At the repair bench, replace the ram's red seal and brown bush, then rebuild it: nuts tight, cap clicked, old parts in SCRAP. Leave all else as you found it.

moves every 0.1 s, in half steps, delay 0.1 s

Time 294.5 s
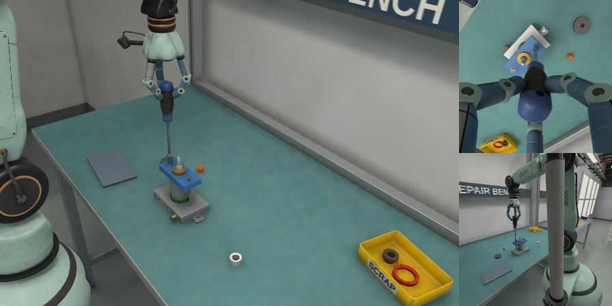C534 R468605466500600500567500574026t500479645i518510645m481510645e412525402

R502498499502606499500
R502498499500606500500
R500498500499608498500
R500498500499608498500
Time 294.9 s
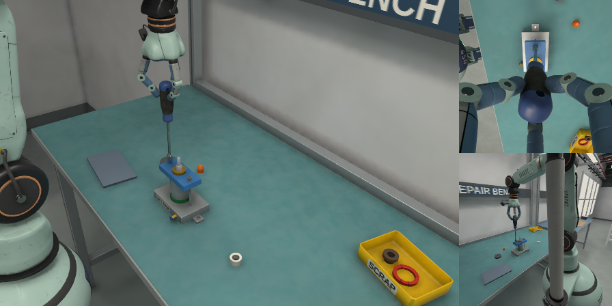C534 R468605467500600501600500504026t500479644i518510645m481510645e412525402

R499498498500606500500
R499498498500608500500
R500498500499606498500
R500498500499606498500
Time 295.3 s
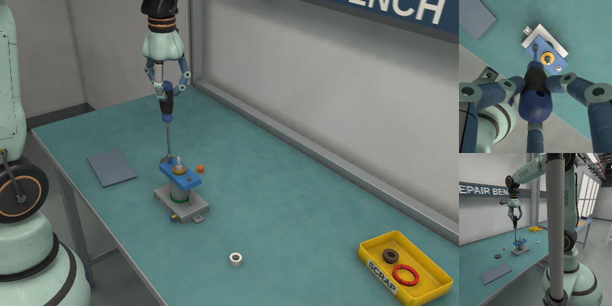C534 R468605466500600501572500431026t500479644i518510645m481510645e412525402

R500500500500606500500
R500500500500606500500
R500498500499606498500
R500498500499600498500t500518491i473487482m528488482
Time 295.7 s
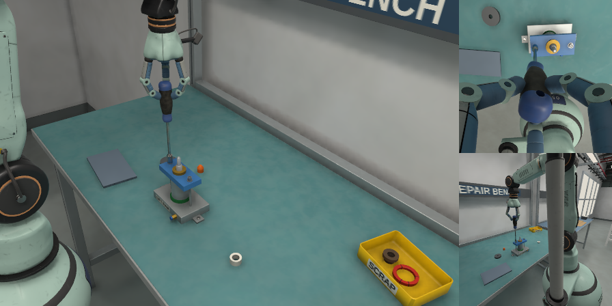C534 R468605467500600501501501400026t500479644i518510645m481510645e412525402

R499498498500562500500
R499498498500522500500
hold
hold
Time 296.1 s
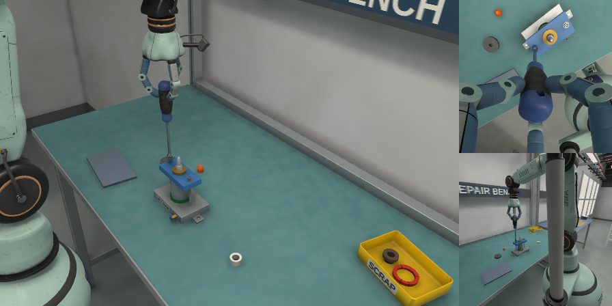C534 R468605466500600501454501411026t500479644i518510645m482511645e412525402

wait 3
R500498500
hold
hold
Rt500514494i478490488m522490488
Rt500505498i492496497m508496497
Rt500499500i501500500m499500500
Rt500497500i502501500m498502500
Rt500497500i503502500m497502500
hold
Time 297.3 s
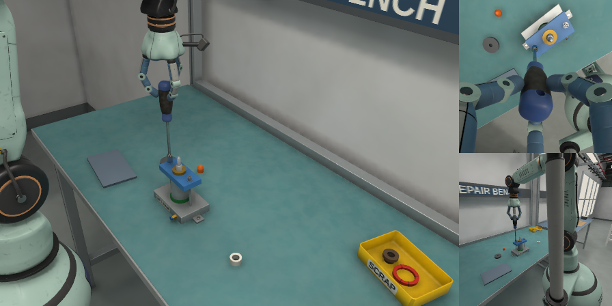C534 R468604466501600500455501411031t500477645i520511645m480512645e412525402

Ri502501500
Rt500498501i503502501m498501501
Rt500497501i503502501m497502501
Rt500496501i503502501
R499502498500492500500t500497501
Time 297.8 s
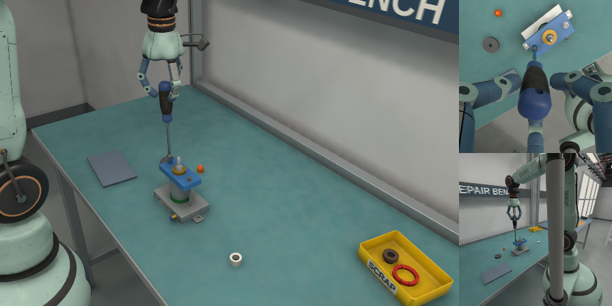C534 R468604466500600500455501411038t500473646i524513646m477514646e412525402

R499502498500456500500
R500500500501416502500m499501500
R500500500501398502500
R500500500500394500500
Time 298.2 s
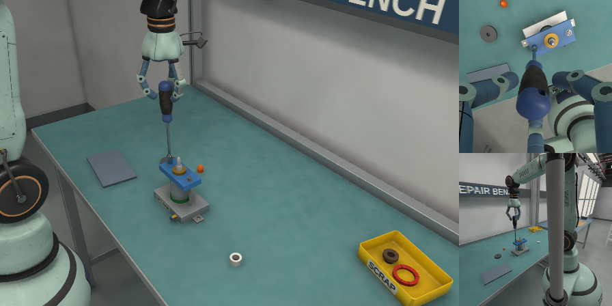C534 R468605466500600501486501401043t500470647i525515647m475515646e412525402

R500500500500394500500
R500500500500392500500
R500500500500394500500
R500500500500392500500
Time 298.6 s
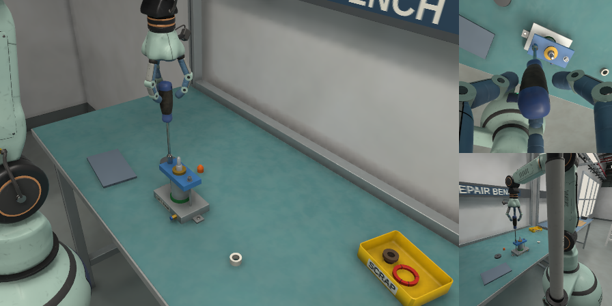C534 R468605466500600501560500420044t500470647i525515647m474515646e412525402

R500500500500392500500
R500500500500394500500
R500500500501394502500
R500500500501394502500
